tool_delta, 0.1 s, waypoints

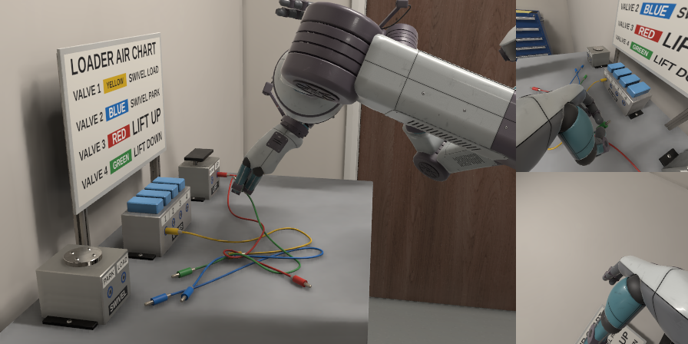R 101 38 1355, -83 -13 -54, -51 -23 83, 119, tips 21 -14 152, 30 130 154, 6 130 155. L -37 410 1201, -44 83 34, 36 -19 91, 0, tips 24 -44 133, 27 -72 136, 9 -56 79. Camera 488, 0 30 96, 100 0 0

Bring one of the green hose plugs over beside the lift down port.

R500500500500500500500 L499567523490481497501t503483491i503517490m500500500
